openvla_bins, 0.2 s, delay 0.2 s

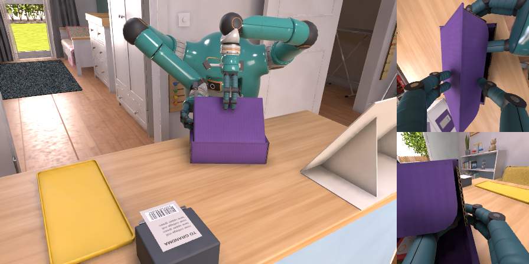R -14 -27 938, -7 61 -79, -100 -4 6, 0, tips 0 -7 144, 12 6 145, -12 8 146. L 92 -88 925, -3 99 16, -2 -16 99, 48, tips 0 35 146, 12 -29 147, -12 -30 146. Base. Camera 1269, 3 -91 -42

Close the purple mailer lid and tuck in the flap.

128 121 136 139 128 129 4 128 123 129 128 132 129 128 132 128 128 128 128 128 128 128 58 128 127 128 128 130 128 128 129 128 128 128 128
